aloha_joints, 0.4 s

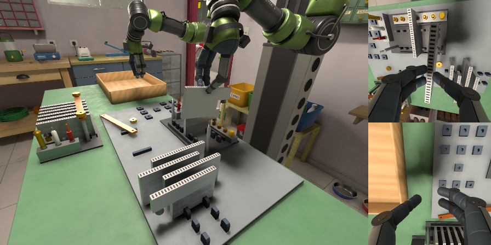R joints 3 14 90 -40 -95 -106, 556 -313 169, 0 0 -100, -12 99 0, 28, tips 0 -23 145, 12 22 146, -12 23 147. L joints -13 9 107 -31 -110 -94, 522 148 224, 9 -21 -97, 12 97 -20, 7, tips 0 12 145, 12 -12 146, -12 -11 146. Torso joints 824. Base. Camera 804 479 348, -48 -74 -47, -85 53 2
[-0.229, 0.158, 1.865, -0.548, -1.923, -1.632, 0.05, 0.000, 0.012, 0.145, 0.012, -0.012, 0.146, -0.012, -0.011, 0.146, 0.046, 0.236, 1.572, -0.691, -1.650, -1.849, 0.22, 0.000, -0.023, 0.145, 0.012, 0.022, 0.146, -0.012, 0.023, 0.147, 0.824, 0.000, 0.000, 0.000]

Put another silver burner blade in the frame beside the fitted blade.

[-0.352, 0.090, 1.761, -0.504, -1.918, -1.435, 0.00, 0.000, -0.001, 0.139, 0.012, -0.002, 0.142, -0.012, 0.000, 0.141, 0.046, 0.238, 1.567, -0.691, -1.649, -1.848, 0.22, 0.000, -0.022, 0.146, 0.012, 0.022, 0.146, -0.012, 0.023, 0.147, 0.824, 0.000, 0.000, 0.000]
